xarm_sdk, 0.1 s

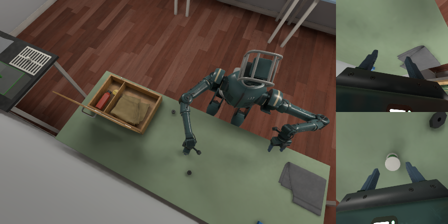R 592 -196 885, 0 0 -100, 100 1 0, 74. L 343 365 978, 37 18 -91, -45 89 0, 75. Base. Camera 904 -186 2235, -36 -19 -91, -45 90 -1
right.set_servo_cartesian([592.0, -196.1, 885.3, 179.8, -0.2, 90.6])
right.set_gripper_position(568)
left.set_servo_cartesian([342.6, 364.7, 977.7, -179.8, 24.3, -152.9])
left.set_gripper_position(583)
base.move(0.0, 0.0, 0.0)

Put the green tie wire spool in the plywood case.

right.set_servo_cartesian([592.2, -196.0, 866.1, 179.8, 0.3, 90.6])
right.set_gripper_position(549)
left.set_servo_cartesian([342.6, 364.9, 977.6, -179.8, 24.3, -152.9])
base.move(0.0, -0.1, 0.0)
